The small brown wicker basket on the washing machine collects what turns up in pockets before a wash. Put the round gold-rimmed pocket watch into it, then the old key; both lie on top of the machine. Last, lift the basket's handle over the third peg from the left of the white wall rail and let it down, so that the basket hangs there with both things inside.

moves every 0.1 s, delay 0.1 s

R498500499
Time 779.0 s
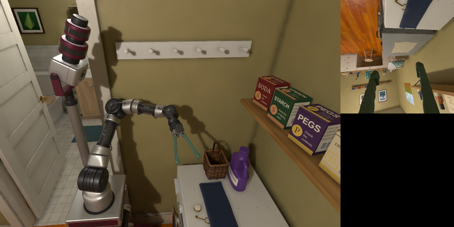C530 R525664420531550419592504538096e417637498

R499503500502501497500
R500509500506502493500
R502517500511503488500
R504525500515505483500
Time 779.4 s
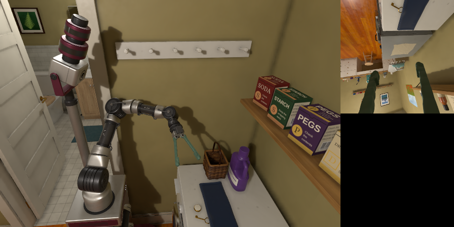C530 R526667419533553422593495536096e417636498

R505530501517506480500
R505532501518507480500
R505532501520507481500e518501496
R505532501521508482500e520498493
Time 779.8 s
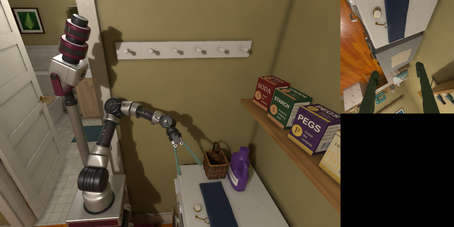C530 R529681419543561433589461521096e416636498

R506532501522509483500e522493488
R506532501523510485500
R505533501523511487500
R504533501523511488470
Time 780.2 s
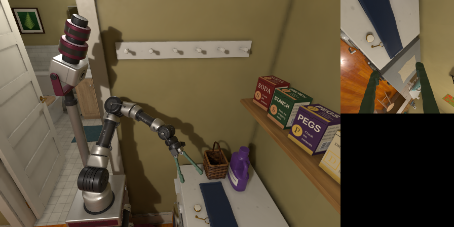C530 R532696420550570448578438491096e418631493

R505533501523512489500
R505532501524513490500
R505532501524513492500
R504532502524514494500e541492467
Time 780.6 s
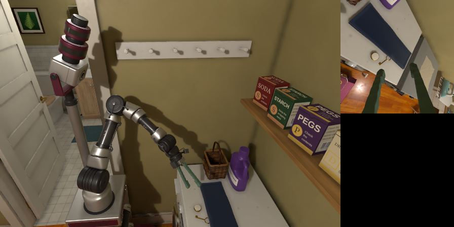C530 R535711420553577464562436455066e425623482

R505531502523515496500
R505532502523516498500
R505533501523517499500
R504534501523517500500
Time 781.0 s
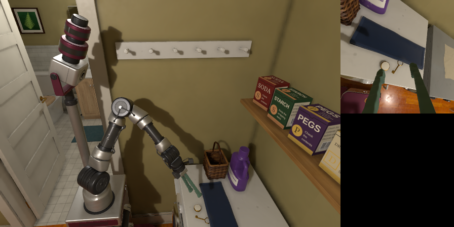C530 R538726421551584480544455422066e436617467

R504535502522518502500e550532503
R505535501521519503500e551546521
R506536502519519504500e550551521
R506537500517518505500e549553516
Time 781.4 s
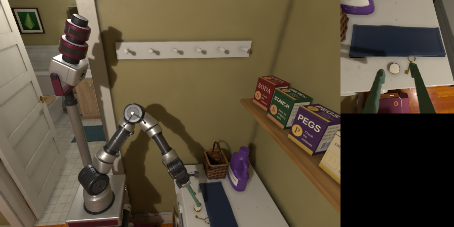C530 R541742421544590494519484403066e452624464

R504533499512514504500e542552515
R503525500506507502500e531542511
R501514500502502500500e522529505
R499505499e514517501
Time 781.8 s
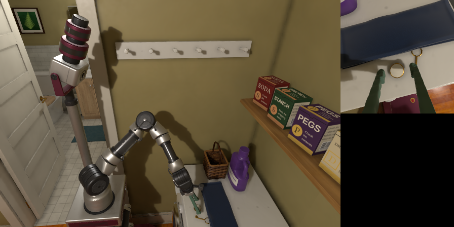C530 R544756421538592501503500400066e465640470

hold
hold
hold
hold
hold
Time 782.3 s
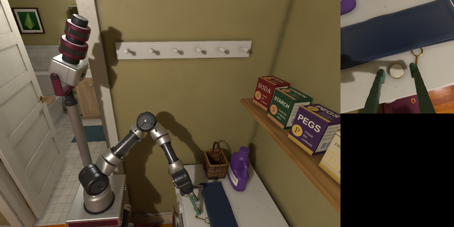C530 R544756421539592501503500400066e466642470

R497498500
hold
hold
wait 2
R500505502
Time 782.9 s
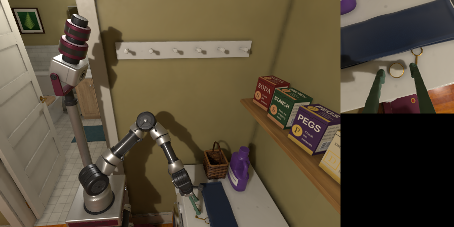C530 R543756421539592501503500400066e466641470

R501510503
R501508502
hold
hold
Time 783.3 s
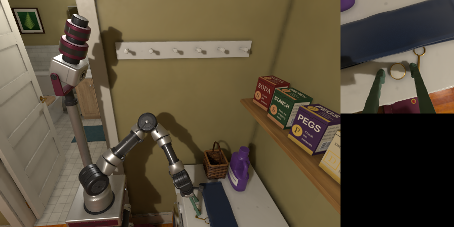C530 R544759422539592501503500400066e467644471

R498499500500500499471
hold
hold
hold
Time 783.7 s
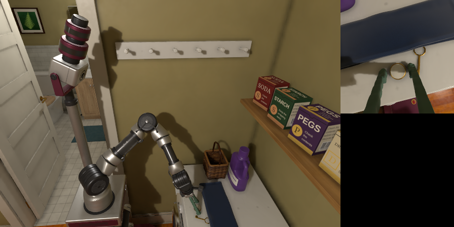C530 R544759422539592501503500400044e467644471

hold
R499499500
R499500500501500500494
R499501500
R499501499500500500500
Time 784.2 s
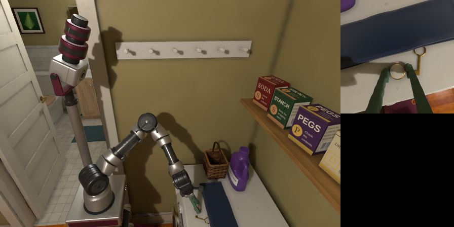C530 R544759422539592501503500400042e467644471

hold
hold
hold
R499490500
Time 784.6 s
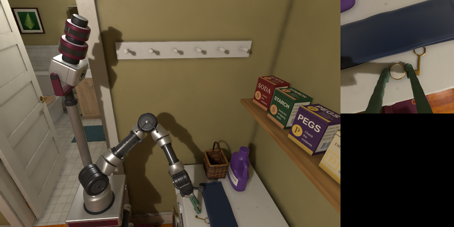C530 R544759422539592501503500400042e467644471

R499479501
R501466505500499499500
R504459512500499498500
R511461525500499498500
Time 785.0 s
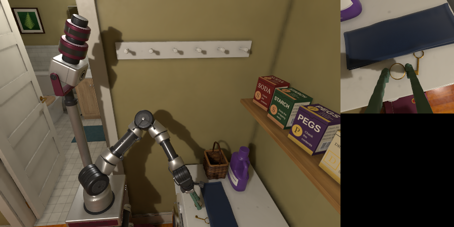C530 R545749424540592502504500400042e463639471

R516469536500499498500
R519476542500499498500
R519478543500499498500
R519477543500499498500
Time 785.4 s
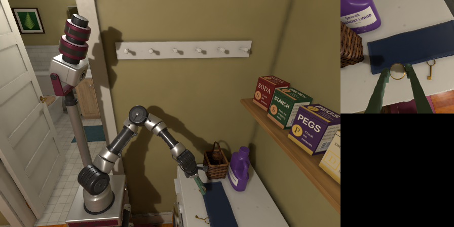C530 R553735442542591502505500400042e453637479

R519477544501499497500
R519478544501499497500
R519478543500499497500
R518477543500498498500
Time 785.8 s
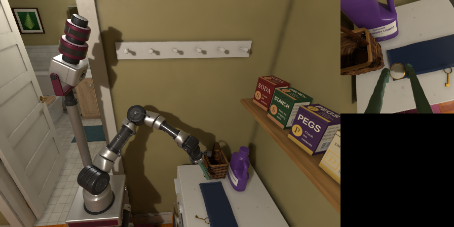C530 R562726461544590503506500400042e450641486

R518478543501498498500
R518480544501499497500
R517484543
R514491542500499498500
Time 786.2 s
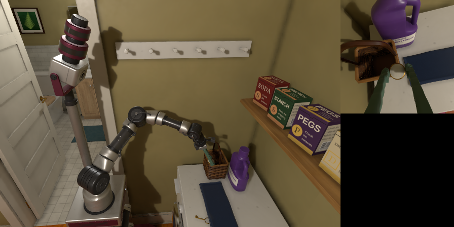C530 R570719478546589504508500400042e450645490

R511498539501498498500
R508501532501499498500
R504501521
R501500510
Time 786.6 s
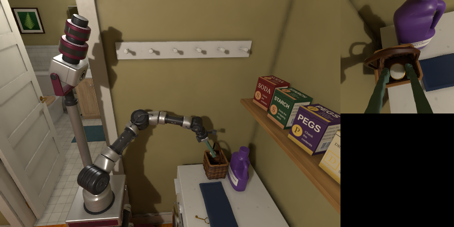C530 R575718495547588504509500400042e453653493

R499498503501499499500
R498498500
hold
R499500499
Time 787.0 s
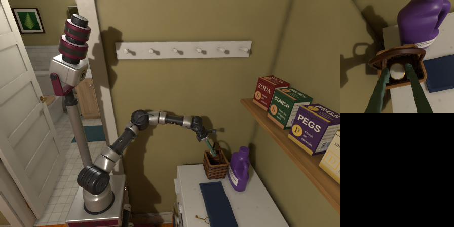C530 R575718496548588505510501400042e453653493

R505504497
R511510494500499500500
R511520494500498501500
R508527496499498502500
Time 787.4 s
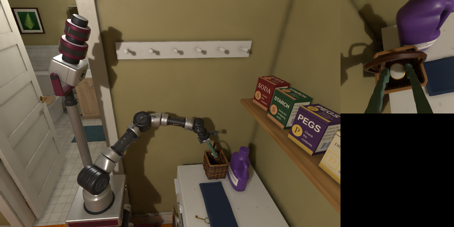C530 R579722494547588505510500401042e456655492

R504532498499499504500
R502534499500500505500
R502534498500500505500
R501534499499500505500
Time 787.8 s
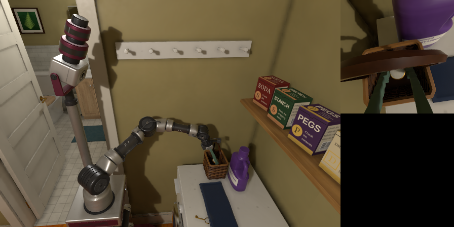C530 R581737493541591505512500401042e463663490

R500533499499500505500
R500532499500500505500
R500525499500500504500
R499518498500500503500
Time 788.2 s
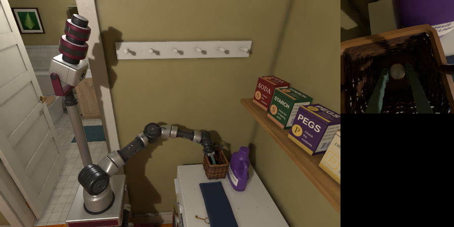C530 R582753493532595503511500401042e471675487

R499512499500500502500
R499509499500500502510
R498505499
hold
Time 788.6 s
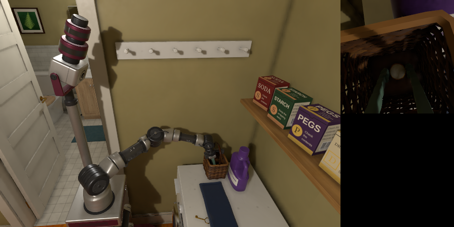C530 R583758493529596503511500401051e474678485

hold
hold
hold
hold
R497487499500500497500
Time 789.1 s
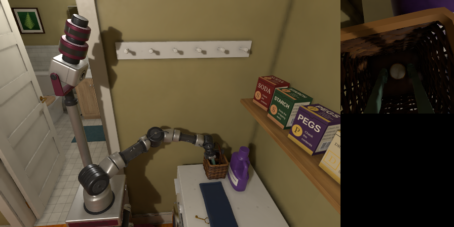C530 R583758493529596503511500401052e474678485

R496475500501500496500
R495463501501500494500
R495458500500500493500
R494455501501500493500
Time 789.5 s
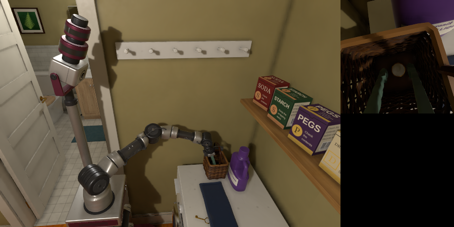C530 R582749493534594504511500401052e470672488

R494454500501500493500
R493454499500500493500
R489457497500500493500
R476465490500502497500
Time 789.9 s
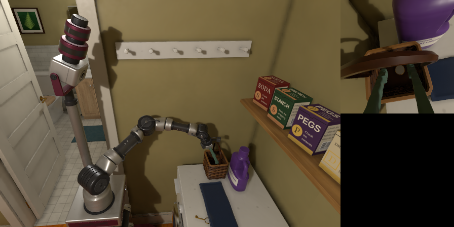C530 R580728493545589506512500401052e458657492

R464474479500504501480
R462487469500506504500
R466499461500506505500
R475509454500506506500
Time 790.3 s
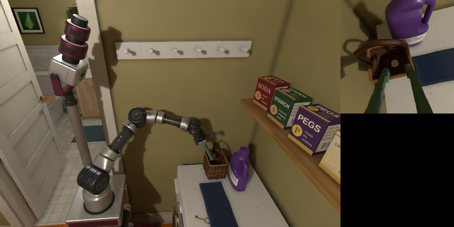C530 R568719485545589504507501400032e448647493

R483514450500506506500
R486518449500506505500
R487518449500506505500
R486517450500506505500
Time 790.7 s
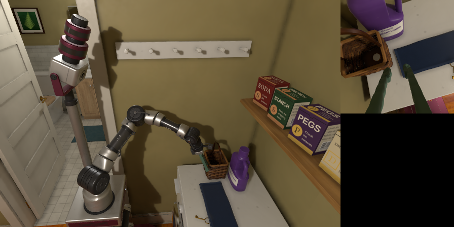C530 R560725464538592501498502400032e449643488

R486517451500505505500
R486517450500505505500
R487516449500506505500
R487516451500506505500
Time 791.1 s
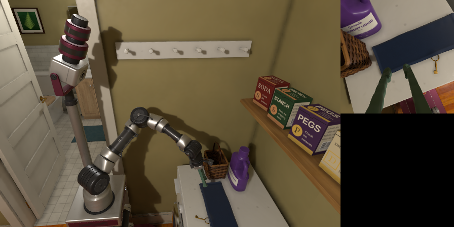C530 R554733442532595499489502401032e457642481

R487517451500505505500
R487518450500506504500
R487519452500506504500
R489525462500505505500
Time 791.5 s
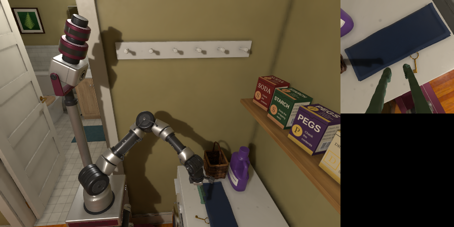C530 R549741420524597497481502402032e466644472

R492530472499505505500
R495528484499504503500
R497522494500503501500
R498510499
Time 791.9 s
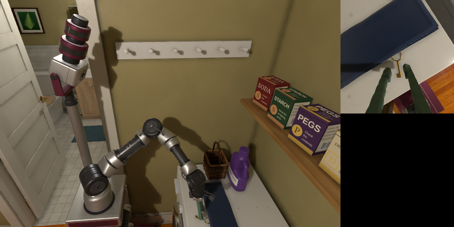C530 R546753407517598496474500404032e475651466

R498503500
hold
hold
hold
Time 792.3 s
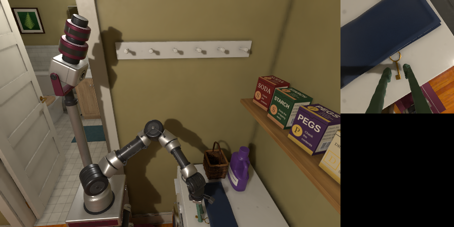C530 R546757407517598496472501404032e476652466

hold
R500502499500499500500
R501509499500498501500
R501511499
R500506499
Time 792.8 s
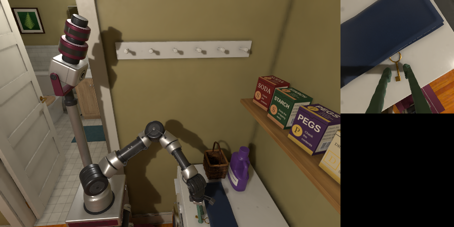C530 R547759407516599496474500403032e478654465

R499502499
hold
R499502499500500499468
hold
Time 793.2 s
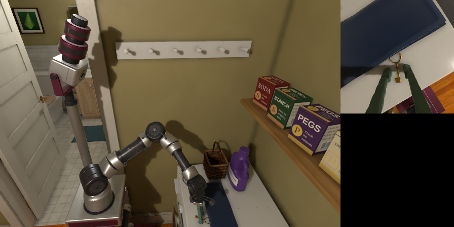C530 R547760407517599496474500403031e478655465

R499501501500499500500
hold
R499501501
hold
R499502501
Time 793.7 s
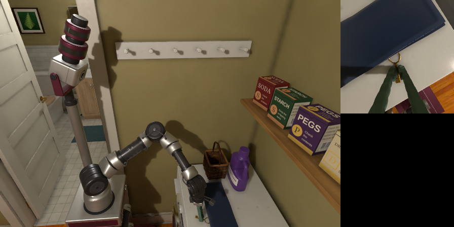C530 R547760407517598495475500403003e478655465

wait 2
R498490500
R499478502
R500465508500498498500
R502458516500495496500
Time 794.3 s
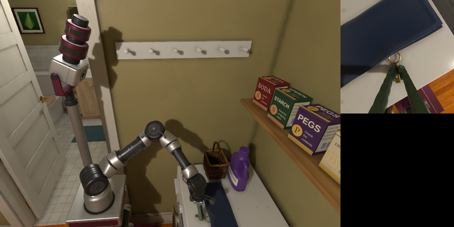C530 R547754407517598496475500403003e475650466

R505463530500494496500
R507473543499494496500
R508479549499495496500
R508480551500495496500
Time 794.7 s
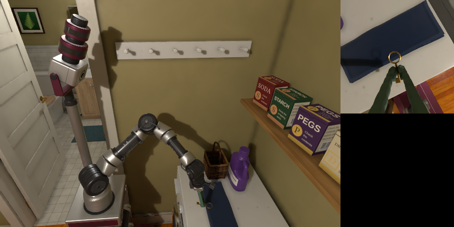C530 R550740422523597497483501401003e464644475

R507480549500495496500
R508481550500495496500
R508481551500494496500
R507481549500494496500
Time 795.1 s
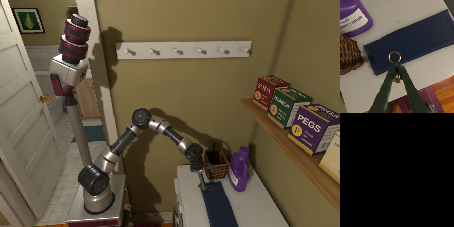C530 R554732444529596498491501400003e455642483

R508480549500495496500
R508480551500495496500
R508481551500494496500
R508481549501494496500
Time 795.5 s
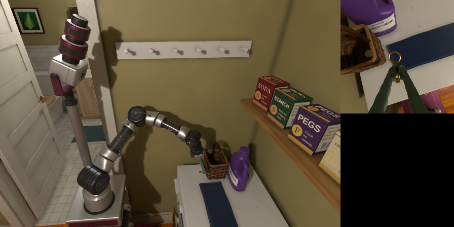C530 R557725463533594500498501400003e450643488

R511483547501495496500
R515487545500495496500
R520494540500495496500
R523499534501496496500
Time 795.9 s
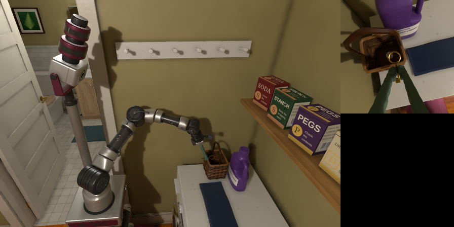C530 R563718485538592502506500400003e448646492

R521501525501497496500
R515502517501497497500
R507501508
hold
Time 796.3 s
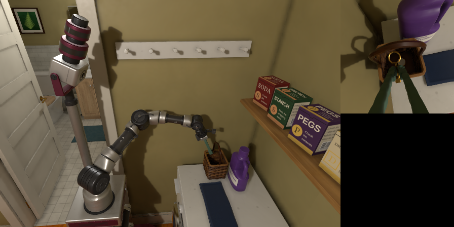C530 R572719497541591505511500401003e453653493

R499498499
hold
R500499499
R507502500
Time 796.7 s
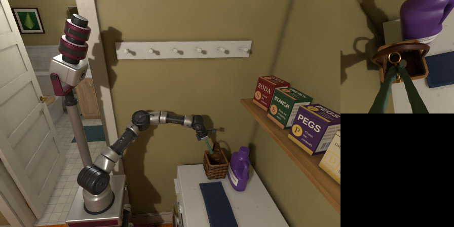C530 R572719497542591505512501401003e454653492

R513507501499501500500
R514517502500501501500
R510525503500500502500
R504530503500500503500
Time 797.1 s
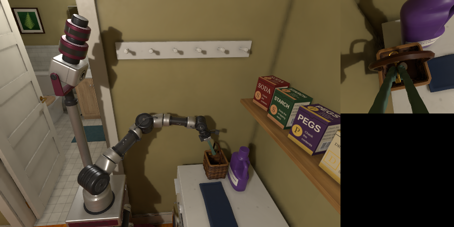C530 R578725498540591504510500401003e462660490

R499534502500500504500
R497535502500500505500
R496535503500500505500
R496534503500500504500
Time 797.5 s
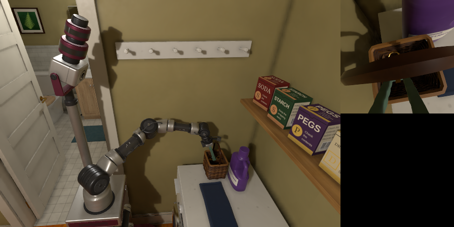C530 R579740499533594504510500401003e467670489

R496533502500500504500
R496526502500500504500
R497518500500500503500
R497513500
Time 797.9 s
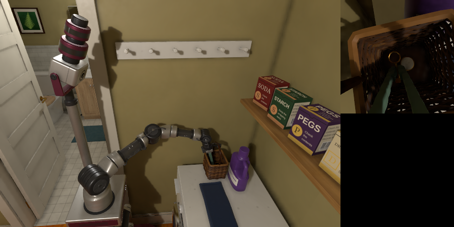C530 R578754501527596503510500401003e472677488

R497509500500500501510
R497505500499500501508
hold
hold
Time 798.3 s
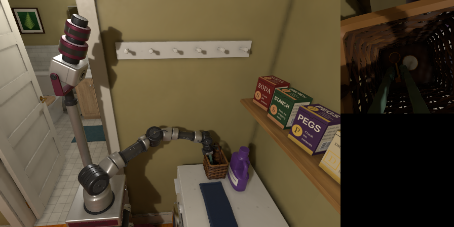C530 R578758501525597502510500401014e473679487

hold
hold
hold
R498487498501500498500
R498475497501500496500
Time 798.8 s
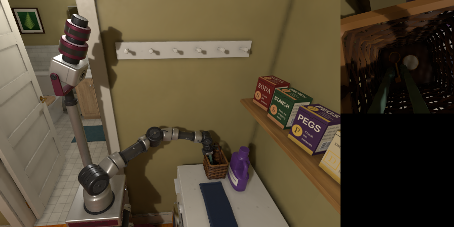C530 R578758501525597502510500401014e473680487

R498463496500500494500
R499457496500500493500
R500454495501500493500
R499454496501500494500
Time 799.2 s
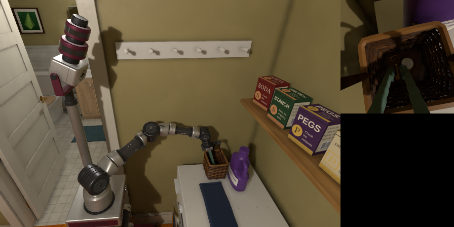C530 R579741500534594504510500401014e466667490

R497454496500499492500
R493456498501499489500
R486464502502498485500
R479476506502498481500
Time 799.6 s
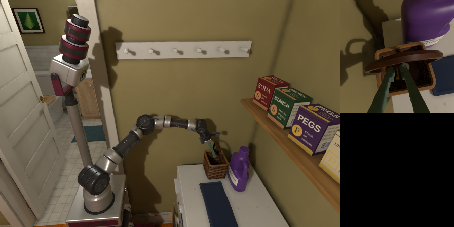C530 R578724498544590506511501401014e458658492

R479483509503498480526
R486486513506497481500
R495488516508497482500
R500490516508498484500
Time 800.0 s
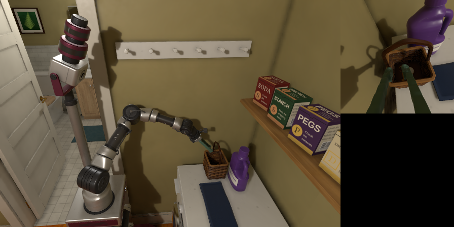C530 R571716503567573514516504401035e438645497

R500493514507498487500
R500495510505499491500
hold
hold
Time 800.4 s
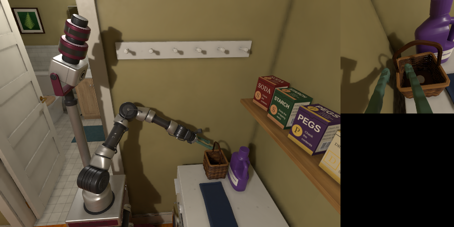C530 R572713509579556523520511403040e434642497

hold
hold
R504504502
R511508503500499499500e531519498
